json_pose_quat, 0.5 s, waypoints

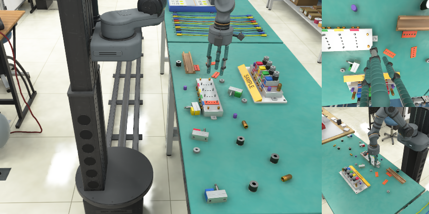R 488 -17 68, 0 -1 -100, -66 75 -1, 49. Base. Camera 156 -1263 759, 6 81 -58, 100 -5 3
{"arm": {"position": [0.488, -0.017, 0.068], "rotation": [0.000, -0.351, 0.937, -0.004], "gripper": 0.049}, "base": [0.000, 0.000, 0.000]}

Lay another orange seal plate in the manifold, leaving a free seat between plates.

{"arm": {"position": [0.506, 0.055, 0.041], "rotation": [0.003, -0.468, 0.884, 0.002]}}
